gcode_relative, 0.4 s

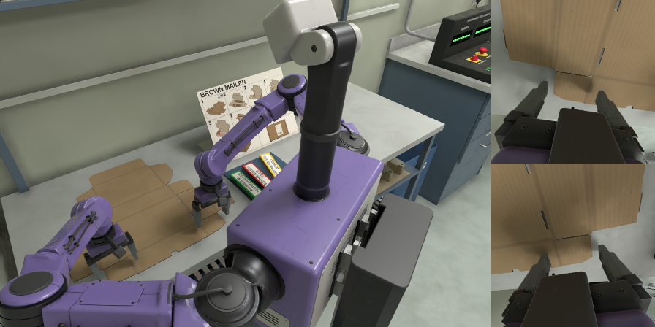R 415 -119 34, 1 6 -100, -34 -94 -6, 94. L 522 176 33, -3 -6 -100, -34 -94 6, 94. Base. Camera -123 469 856, 45 -65 -61, -83 -56 -1

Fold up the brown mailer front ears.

T1 G91 G1 X-0.3 Y0.1 Z-1.7
T2 G91 G1 X-0.3 Y0.0 Z-1.5
